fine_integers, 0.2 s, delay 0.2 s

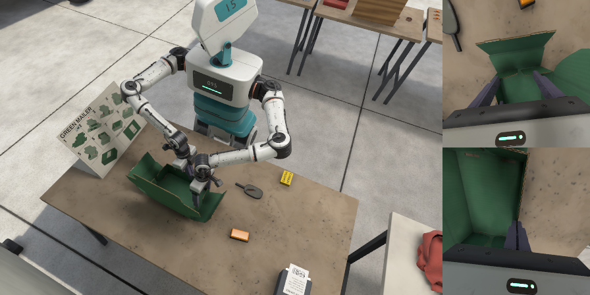R 425 46 65, 2 22 -98, -100 0 -2, 3. L 496 149 90, 3 0 -100, 100 0 3, 95. Base. Camera 982 451 1220, -55 -25 -80, -47 88 4
42477,4630,6459,-20964,20963,2066,263,49645,14857,8951,22046,22057,285,9464,0,0,0

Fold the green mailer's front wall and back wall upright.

42245,4613,5666,-20953,21215,2267,12,49770,15015,7805,22186,22191,2,7988,24,-2,-3
